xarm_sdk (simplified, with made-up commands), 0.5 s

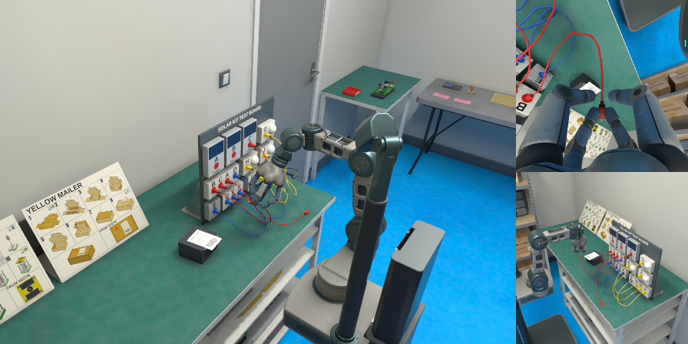R 423 -25 269, 23 38 -90, -29 91 31, 28, tips 0 -28 157, 28 0 158, 0 19 160, -18 0 160. Base. Camera -319 1044 1214, 49 -69 -53, -80 -60 4
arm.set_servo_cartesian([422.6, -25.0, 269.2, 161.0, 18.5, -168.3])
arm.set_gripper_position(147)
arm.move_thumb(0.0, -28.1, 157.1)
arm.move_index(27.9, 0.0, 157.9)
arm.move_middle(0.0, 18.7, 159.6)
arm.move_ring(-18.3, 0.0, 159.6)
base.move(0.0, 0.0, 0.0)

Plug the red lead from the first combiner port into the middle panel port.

arm.set_servo_cartesian([460.2, -117.2, 312.5, 156.7, 21.9, -186.8])
arm.set_gripper_position(70)
arm.move_thumb(0.0, -28.8, 156.8)
arm.move_index(28.0, 0.0, 157.9)
arm.move_middle(0.0, 2.1, 151.7)
arm.move_ring(-3.6, 0.0, 152.8)
base.move(-0.1, 0.0, 0.0)
